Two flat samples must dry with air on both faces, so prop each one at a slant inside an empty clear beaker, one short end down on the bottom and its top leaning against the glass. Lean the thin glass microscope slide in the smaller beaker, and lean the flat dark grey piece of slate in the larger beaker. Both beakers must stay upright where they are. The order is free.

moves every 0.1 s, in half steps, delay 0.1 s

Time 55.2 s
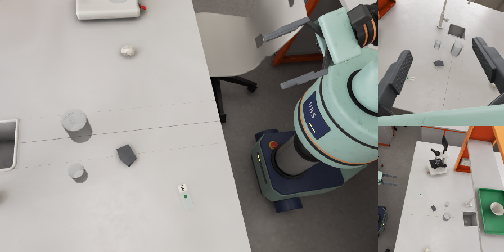C564 R553607337410533471459462583080e677537393

hold
Re498502507
Re492502519
R500498500e486504531
Re482506536
Re482508539
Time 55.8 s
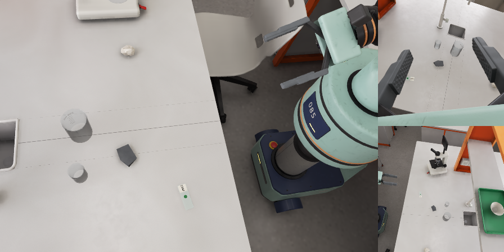C564 R552607337410533471459462583080e676537396

Re480510540
Re478510541
Re475512544
Re474512545
Re472516549
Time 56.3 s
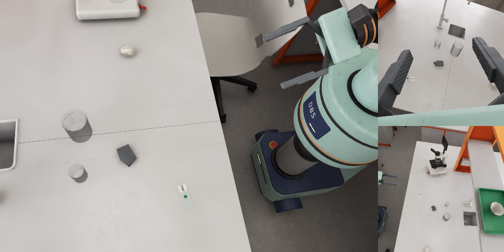C564 R552607337410533471459462583080e672539405

Re469518551
Re465522554
Re459524556
Re456528558
Re453532561
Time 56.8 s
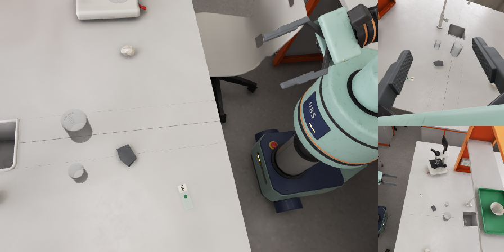C564 R552607337410533471459462583080e663545418

Re449536561
Re443542563
Re438548564
R495506494504498499460e435540544
R478522477514494499460e439508496
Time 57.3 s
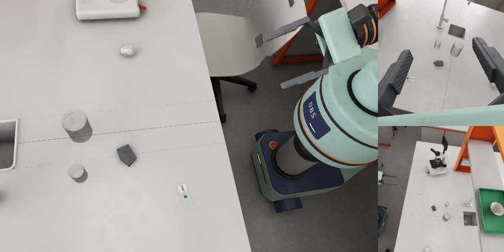C564 R552607337410533471459462583080e653552429

R460536460526490498460e446476445
R449546449532486496500
R449546449534486495500
R448546451532486496500
R449548449532486496500e461464392
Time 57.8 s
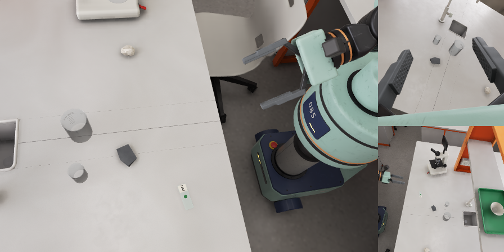C564 R543615329414541471451448570080e641548420

R449548449532486496500e456474395
R455540457529486496460
R472522473519492498460
R487508490510496500466
R500500500
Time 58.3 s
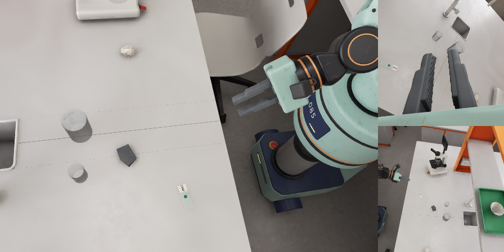C564 R534624320417549473445436554003e633543400

R501498502500500500500
hold
hold
R500500500
hold
hold
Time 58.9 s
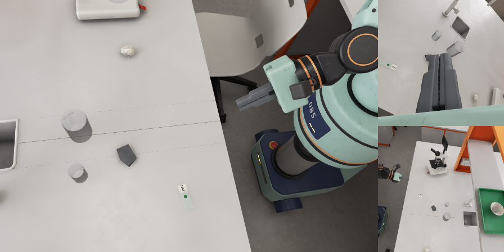C564 R534624320417549473445436553000e633543399

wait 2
R499506498502498499500
R495520494506494498500
R493536490509492496500
R490546487512490493500
R493544488512490493500
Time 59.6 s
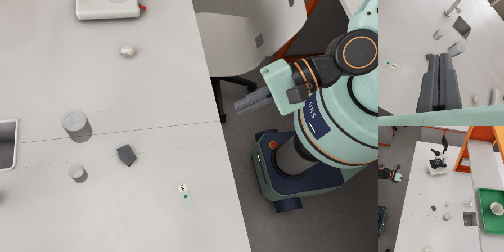C564 R533627319418551472443435550000e630544399

R496532491
R499516496504496499500
hold
hold
hold
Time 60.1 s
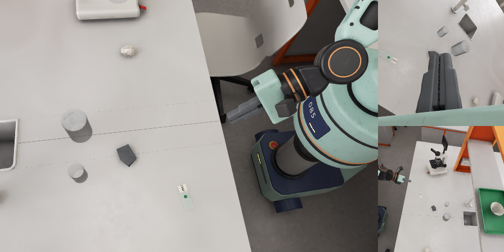C564 R532633317421554471439434544000e624546398

hold
R500500500
R500508500e500508497
R500522500e500522497
R502540499e499538498
R502554499e492552503
R500560500e489558506
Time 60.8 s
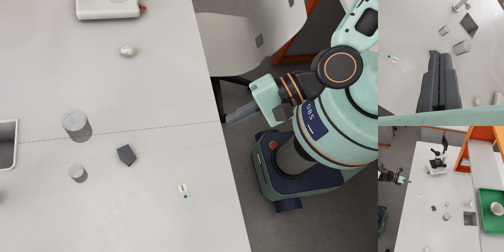C564 R532639317421555471439434544000e623552398

R501560502e491558504
R501554502e497554502
R500550500e500550500
R500550500e500552500
R500550500e500552500
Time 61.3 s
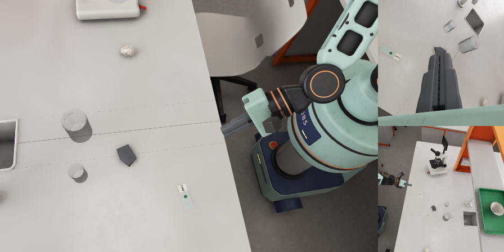C564 R532650317421554471439434544000e622561398

R502550499e500552500
R500548500e502550499
R500544500e506548498
R500534500e517540492
R501518502e515524494
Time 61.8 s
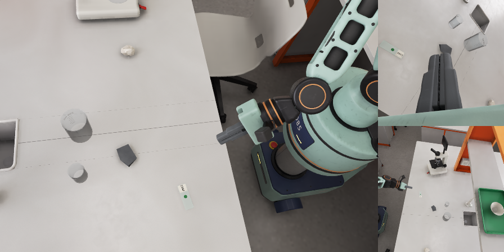C564 R532662317421555471439434544000e623574398

Re509508496
hold
hold
hold
hold
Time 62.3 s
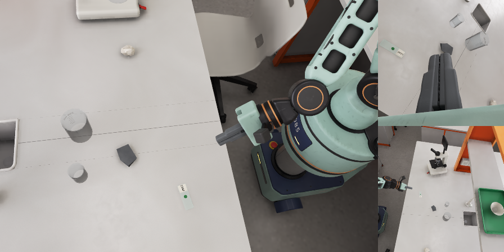C564 R532663317421554471439434544000e624575397

R491532484512490493500
R482562469524480489500
R473588458534472485500
R473590458534472485500
R474590459534470485500e413548468
R474590459534470485500e401568485
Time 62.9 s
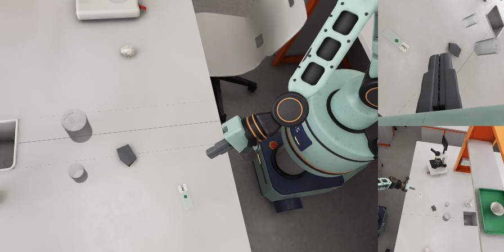C564 R528675311430565471429434524000e614579391

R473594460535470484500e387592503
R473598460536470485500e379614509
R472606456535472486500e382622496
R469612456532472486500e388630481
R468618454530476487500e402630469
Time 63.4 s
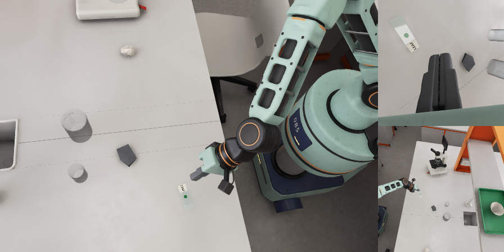C564 R522696302444579476420441490000e590599390

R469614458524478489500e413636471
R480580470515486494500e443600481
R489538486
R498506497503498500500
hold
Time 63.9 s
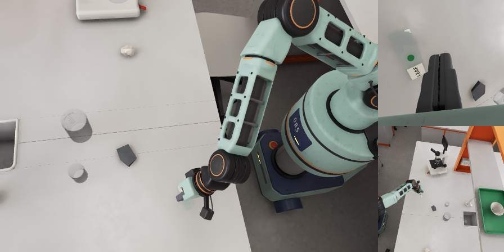C564 R516717294454587482419450470000e573623385

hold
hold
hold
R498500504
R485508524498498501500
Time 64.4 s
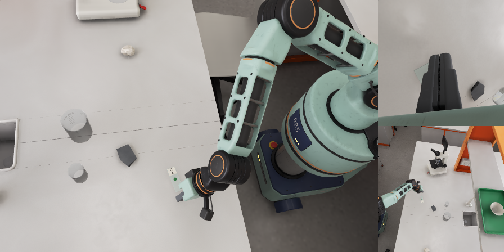C564 R516717294454587483419450469000e573623385

R471518544498496501500
R460528563498494501500
R460532563500494500500
R471534547
R483534528500498500500
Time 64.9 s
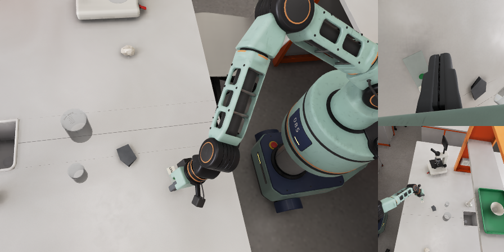C564 R510721303454586481420450467000e573627392

R494530509
R498520504
hold
R500504500
hold
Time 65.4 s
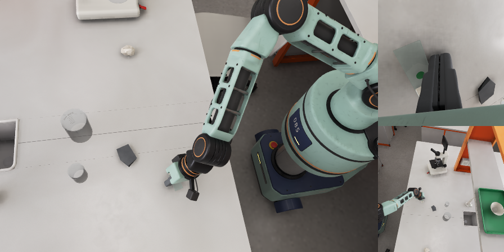C564 R508727307454587481420450467000e572630394

hold
R502502503500498500500
R504504509
R511506514500494500500
R523508518500488500500
R536508518502484499500
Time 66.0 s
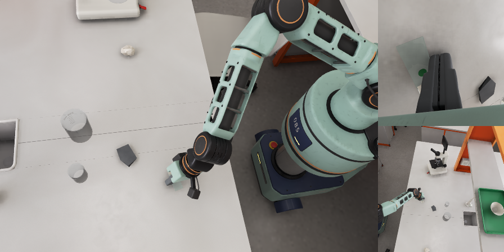C564 R509727308454586479422449464000e572630397

R544508519502480499500
R550508520500478497500
R551508521499478498500
R551508524502478499500
R550506527502478499500
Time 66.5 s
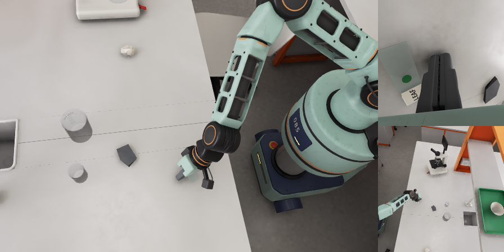C564 R518727312457586472428449454000e575628403

R549506528502478499500
R547506529500478497500
R547506529500476497500
R546506531502476499500
R545506533502476499500
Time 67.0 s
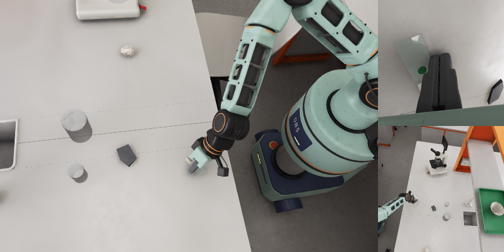C564 R527727318463586466436449442000e580625411

R544506535502478499500
R542506536502478499500
R540506537502478499500
R538506537502478499500
R534506535502480499500
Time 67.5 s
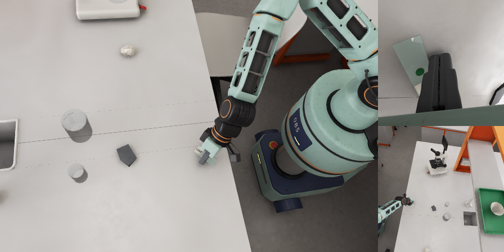C564 R537727325469586460449449431000e586621421

R525506526500486497500
R516506518
hold
hold
hold
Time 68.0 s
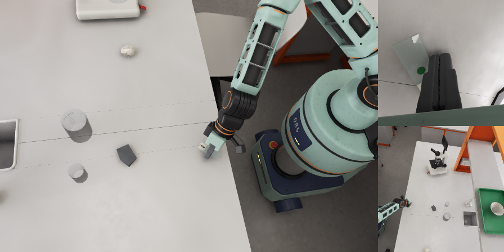C564 R540727328473586458453450428000e589620424

R504506505500498500500
R507506510502490499500
R512506516502484499500
R515506524502484499500
R518506531502486499500
R520506533502490499500
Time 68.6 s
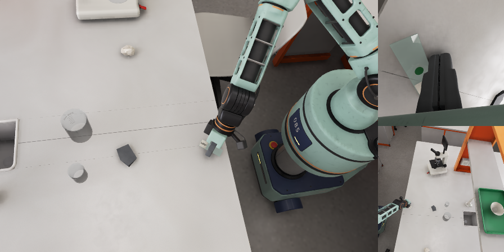C564 R542727331476586455460450424000e591621428

R521506534502490499500
R521506534502492499500
R520504537502492499500
R520504537502492499500
R519506536502492499500
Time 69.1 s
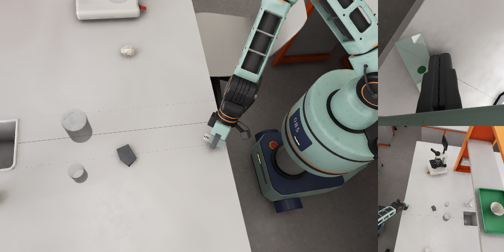C564 R545727337479586454464450421000e595623434

R517506532502492499500
R516506531502492499500
R513506528502492499500
R511506524
R508506517
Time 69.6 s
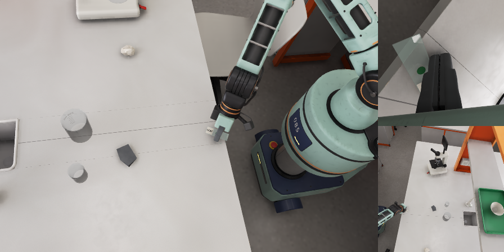C564 R548727343482587453469450419000e600626441

hold
hold
hold
R502494499500500500500
R500486497498500501500
R502472496486506508500
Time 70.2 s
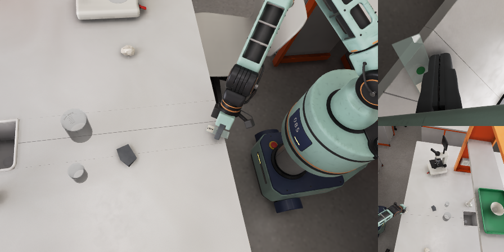C564 R549727345482587453469450419000e601626443

R504462499474512515500
R509464506467516520500
R519472508466516521500e559510551
R527482510464514519500
R531484512462514519500e585646613
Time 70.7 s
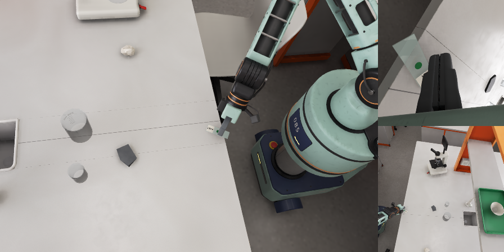C564 R550720345470575442469434431000e610624448

R526482515463516520500e596674608
R522482513466516521500e597662585
R521484514470516520500e584620555
R518488511475512516500e561570531
R514490509480510513500e542526519
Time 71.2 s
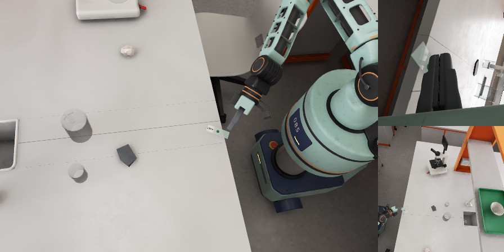C564 R556717348453552429474415455000e629655468

R512492506483508510500e527512510
R512494506484506509500e522508506
R510496507484508509520e518502507
R509498508484508509500e512502503
R509500506486508511500e507502502
